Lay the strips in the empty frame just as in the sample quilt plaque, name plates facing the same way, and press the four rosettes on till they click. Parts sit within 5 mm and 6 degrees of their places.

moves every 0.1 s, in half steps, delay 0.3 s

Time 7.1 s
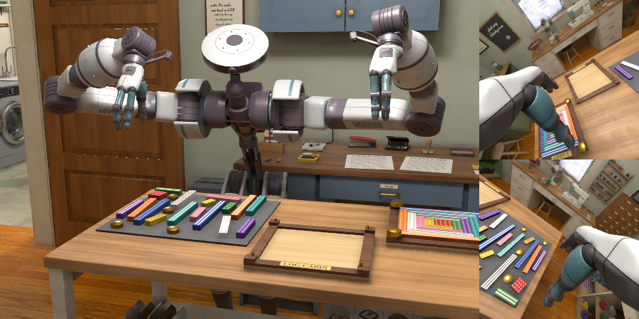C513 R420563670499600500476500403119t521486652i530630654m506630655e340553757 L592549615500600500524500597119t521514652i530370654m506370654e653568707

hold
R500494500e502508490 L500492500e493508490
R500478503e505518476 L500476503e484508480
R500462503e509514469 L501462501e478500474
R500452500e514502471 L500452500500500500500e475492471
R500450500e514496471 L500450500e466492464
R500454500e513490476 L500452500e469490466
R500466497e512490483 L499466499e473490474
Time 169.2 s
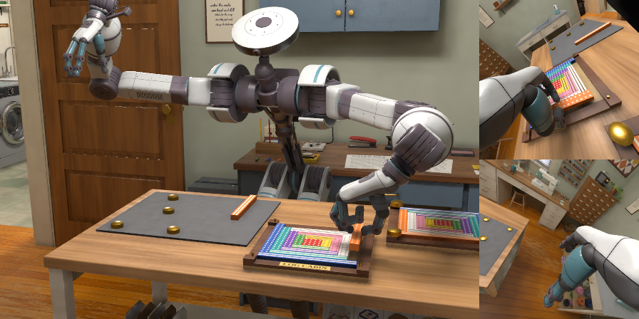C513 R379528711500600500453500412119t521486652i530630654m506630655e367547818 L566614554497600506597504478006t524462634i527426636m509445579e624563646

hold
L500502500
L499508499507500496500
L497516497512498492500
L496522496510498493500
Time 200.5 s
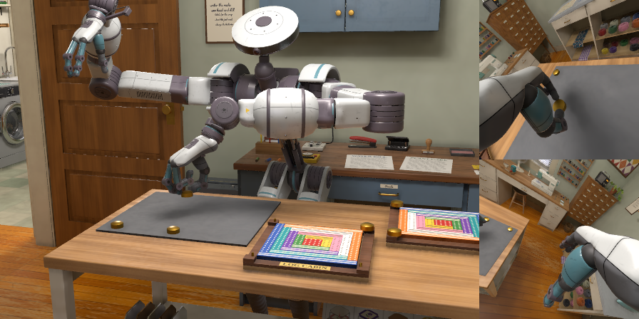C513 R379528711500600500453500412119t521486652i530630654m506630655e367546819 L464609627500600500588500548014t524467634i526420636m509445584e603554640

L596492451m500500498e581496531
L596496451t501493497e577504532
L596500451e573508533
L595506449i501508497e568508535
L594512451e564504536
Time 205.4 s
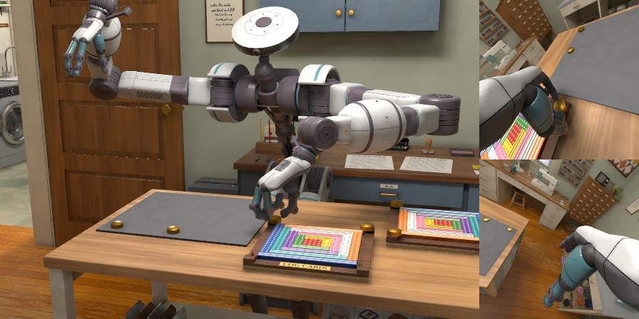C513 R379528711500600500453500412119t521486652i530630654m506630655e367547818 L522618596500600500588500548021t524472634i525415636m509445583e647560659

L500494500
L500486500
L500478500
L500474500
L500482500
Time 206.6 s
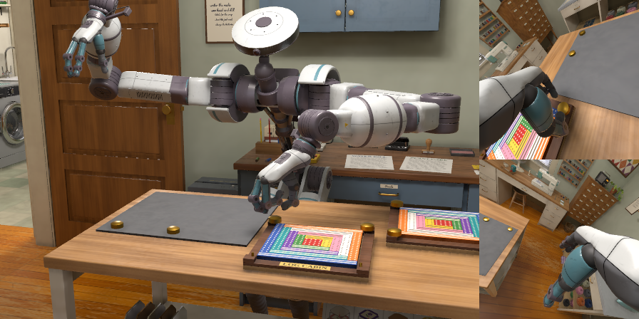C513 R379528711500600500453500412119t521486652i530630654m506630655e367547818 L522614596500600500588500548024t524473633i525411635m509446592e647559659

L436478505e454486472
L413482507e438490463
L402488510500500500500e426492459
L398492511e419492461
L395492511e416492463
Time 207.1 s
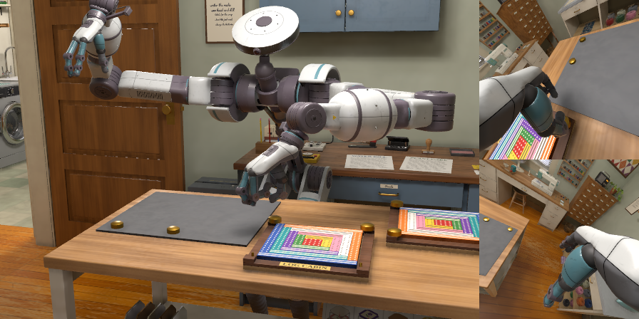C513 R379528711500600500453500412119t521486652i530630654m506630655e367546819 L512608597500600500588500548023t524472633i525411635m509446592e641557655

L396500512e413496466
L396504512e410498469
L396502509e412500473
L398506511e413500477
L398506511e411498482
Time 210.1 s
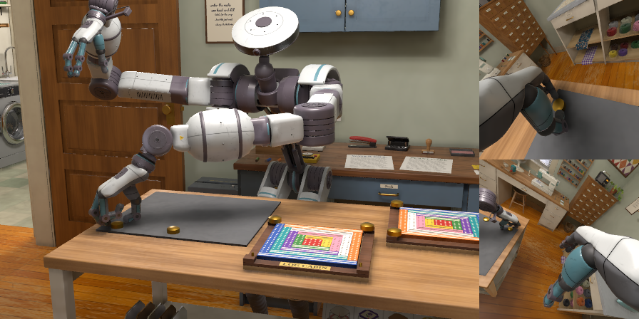C513 R379528711500600500453500412119t521486652i530630654m506630655e367547818 L417625606500600500588500548017t524468633i525416635m509446592e552563641

Lt500499499i500503499
Lm500500498
Lt500499499i500505499m500500497
Lt501497499
Lm500500498
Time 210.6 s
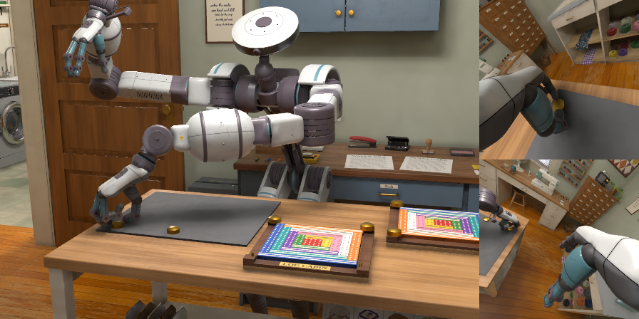C513 R379528711500600500453500412119t521486652i530630654m506630655e367547818 L417625606500600500588500548014t524467633i526419635m509446592e552563641

L500498500t500496499i501504499m500500498
L500494500t500495498i501506498m500500498
L500486500m500500497
L500476500t500494498i501507498
L504466496t500493497i501508497m500499497e504478499
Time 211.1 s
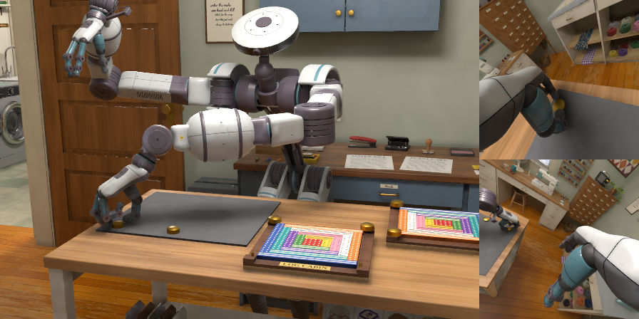C513 R379528711500600500453500412119t521486652i530630654m506630655e367547818 L417624606500600500588500548014t525467634i526419635m509446589e552563641

L513460491m500499497e514476498
L536458474t500492497m500499497e529478492
L557460458i502509496m500500497e546482490
L575462443t501491497i502510496m500500497e561486489
L584466438i502509496m500500497e568492491
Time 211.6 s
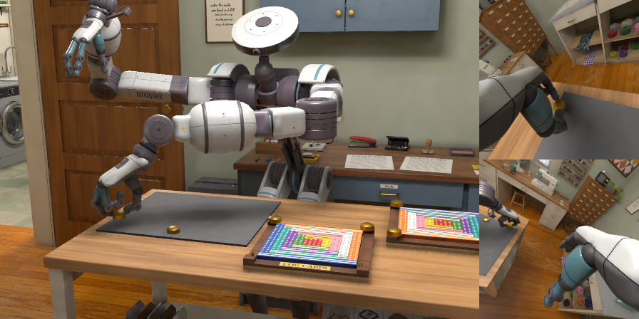C513 R379528711500600500453500412119t521486652i530630654m506630655e367547818 L419617605500600500588500548014t524467634i526420636m509445584e554559640

L587476435m500499497e568496494
L587480435t500492496e564498495
L587484435t500492497e564498498
L588488434i501508497e559502499
L587488432e557502502
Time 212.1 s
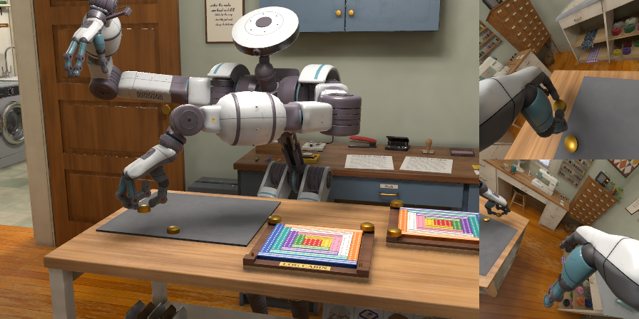C513 R379528711500600500453500412119t521486652i530630654m506630655e367547818 L440608590500600500588500548015t524467634i526420636m509444580e570556638

L588492434t501493497e551504502
L588494434e549504503
L588496434e544506503
L588498434e539508504
L588500434i501507497e538504505
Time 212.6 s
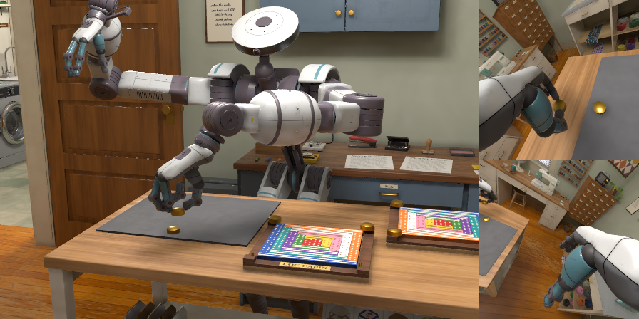C513 R379528711500600500453500412119t521486652i530630654m506630655e367547819 L464605572500600500588500548015t524467634i526420636m509444579e585556638

L588504434e532508505
L587510432t500494497e523510504
L586514433e520510503
L584522438e516512502
L571530447e511516503
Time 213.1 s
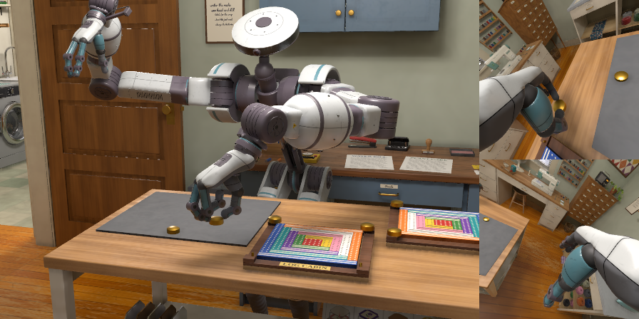C513 R379528711500600500453500412119t521486652i530630654m506630655e367547818 L488605554500600500588500548015t525467634i526420636m509444579e595558639

L549532459
L526532478
L509526492
L501512499
hold
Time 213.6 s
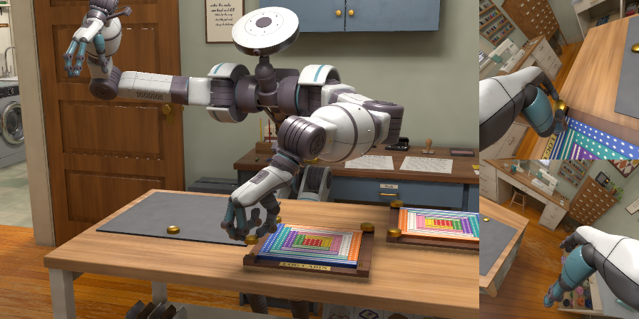C513 R379528711500600500453500412119t521486652i530630654m506630655e367547818 L506612541500600501588500548015t525467634i526420636m509444579e599562639

hold
L500504500
L499510499
L497514497
L496512496
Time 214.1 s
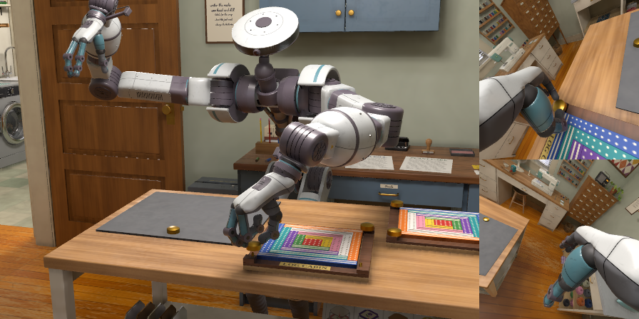C513 R379528711500600500453500412119t521486652i530630654m506630655e367547818 L506615540500600500588500548015t525467634i526420636m509444579e599564639

L497510497
L500508500
L500508500
L500508500
hold
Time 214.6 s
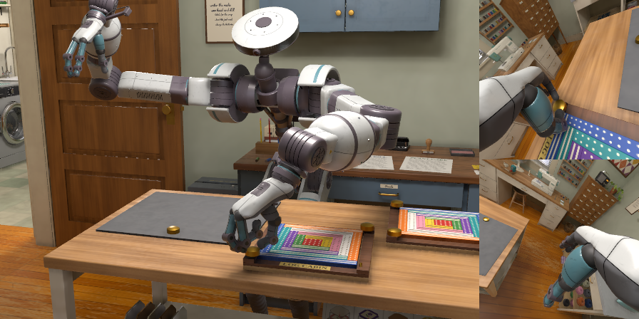C513 R379528711500600500453500412119t521486652i530630654m506630655e367547818 L506618540500600500588500548015t525467634i526420636m509444579e597565639

hold
L501514499
L501522499
L500530500500500500500t500493497i502509496
L500536500t500491497i502510496
L500536497t501489497i502512496
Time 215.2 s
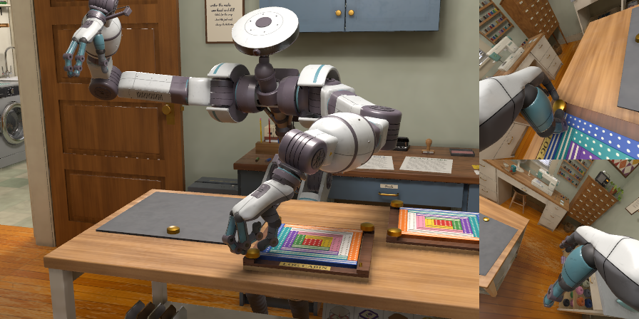C513 R379528711500600500453500412119t521486652i530630654m506630655e367547818 L506619540500600500588500548015t525467634i526420636m509444579e597566639

L500534497t501487496i502514495
L499520499t501486496i502516495
L499506499t501486495e500494500
L499498499e503486500
L500494500i502514494e501490499
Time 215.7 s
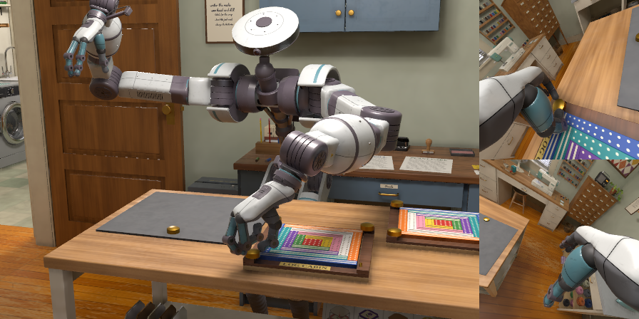C513 R379528712500600500453500412119t521486652i530630654m506630655e367547818 L506619540499600499588501548015t524466633i526419635m509444579e597567639

L500494500t501487495i502512495
Lt501489495i502511495
L500494500t501490496i502510496
Lt501491496i502509496
Lt500494497i501506497
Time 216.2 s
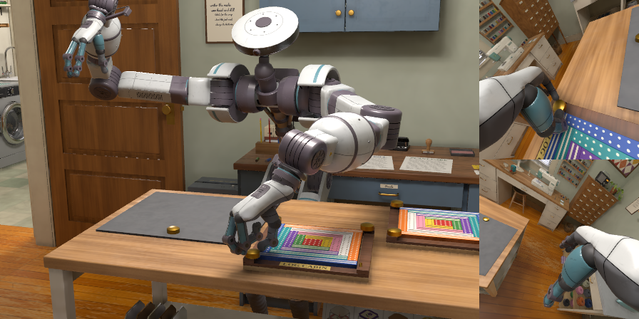C513 R379528711500600500453500412119t521486652i530630654m506630655e367547818 L506619540500600500588500548015t524467634i526420636m509444579e598565639

L500498500t500498499i500502499
L500500500t499500500i499500500
Lt500501500i500499500
hold
Lt500502500i500498500m500500501
Lt500504499i499494499m500501506
Lt500506499i499492499m500502509
Lt500504499m500502509
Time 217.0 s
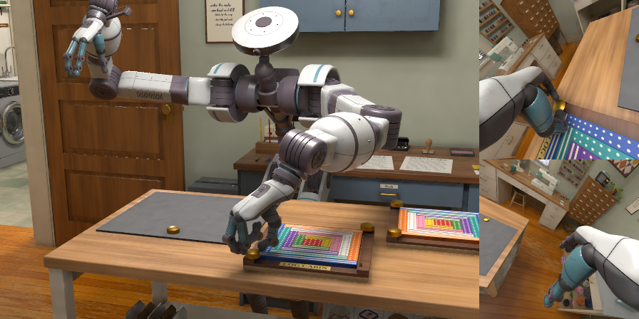C513 R379528711500600500453500412119t521486652i530630654m506630655e367547818 L506619540500600500588500548016t524468634i526419636m509444579e598565639

Lt500501500m500500507
Lm500500505
L500494500
L500486500
L500478500
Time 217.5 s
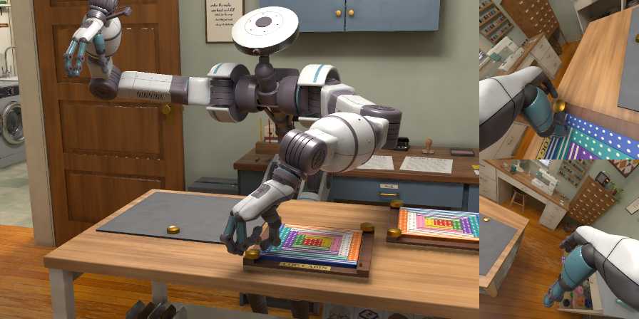C513 R379528711500600500453500412119t521486652i530630654m506630655e367547818 L506619540500600500588500548024t524473633i525411635m509446589e597565639

L501476501
L500482500m500500501
hold
hold
hold
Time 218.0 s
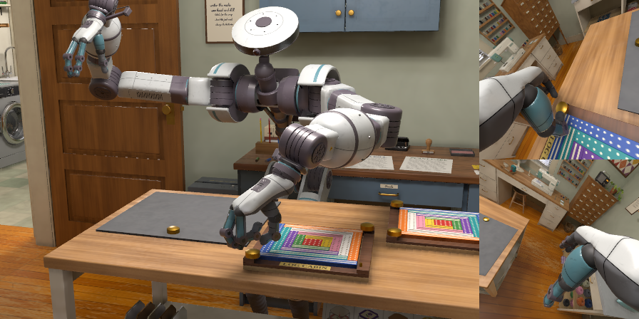C513 R379528711500600500453500412119t521486652i530630654m506630655e367547818 L506615540500600500588500548024t524472633i525411635m509446592e598564639

L498488504t500499500
L491476511i500501500
L474470530
L456474550
L441482566e511486500
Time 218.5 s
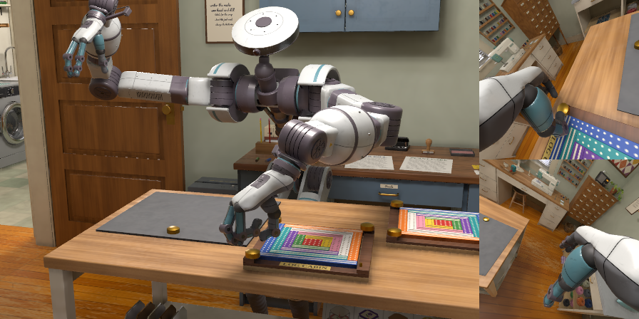C513 R379528711500600500453500412119t521486652i530630654m506630655e367547818 L505612540500600500588500548023t524472633i525411635m509446593e598563639

L433492574e510482502
L428498581
L428502581
L428506581
L428512578e483496497
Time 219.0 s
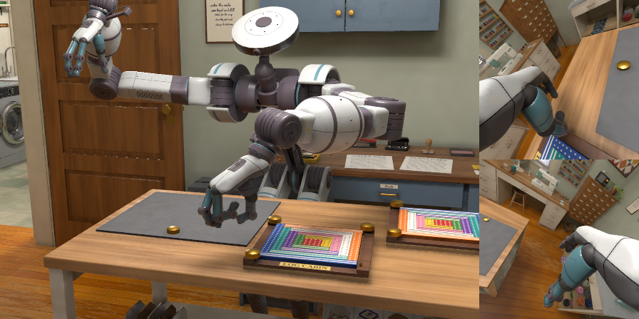C513 R379528711500600500453500412119t521486652i530630654m506630655e367547818 L491607555500600499588500548022t524472633i525412635m509446593e600559639

L428514578e482494498
L428516578e475498496
L428520578e468502495
L431528576e469506496
L441534566e473510498
